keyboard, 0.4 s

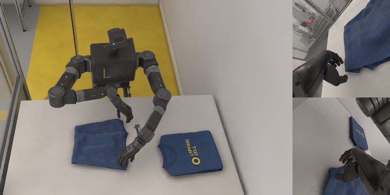R -20 1603 1193, -10 98 -16, 97 6 -23, 41, tips 15 19 125, 21 75 125, 4 75 125, -12 75 121, -27 77 109. L 11 1603 886, 3 98 -20, 94 4 34, 40, tips 15 -19 124, 21 -74 125, 4 -75 125, -13 -75 122, -27 -77 109. Base. Camera 2465, 6 76 65, 100 -8 0

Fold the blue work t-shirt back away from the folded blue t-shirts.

R> a2 f21 s1 k4 q6 L> a1 f20 s1 j1
